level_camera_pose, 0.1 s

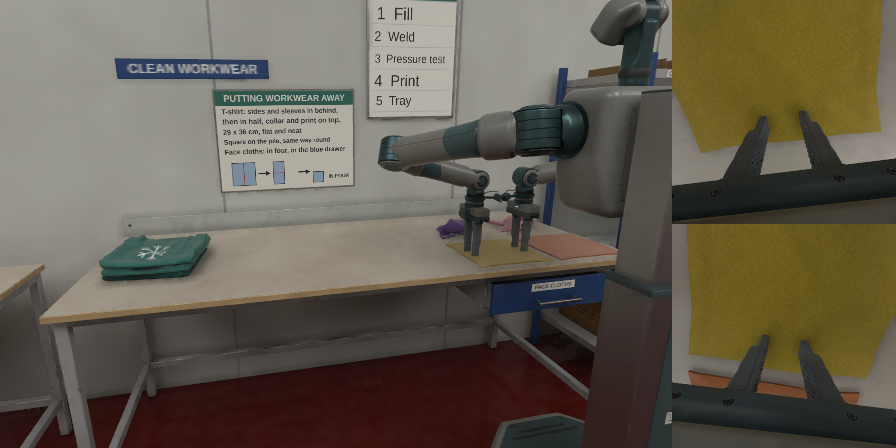R 679 467 1471, 0 100 0, -21 0 98, 44. L 486 467 1429, 0 100 0, 21 0 -98, 44. Base. Camera 1285, 0 24 97, 100 2 0
R670617618500600500479500598044 L621617607500600500521500402044 B500500500

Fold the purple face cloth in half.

R670618618 L622618607
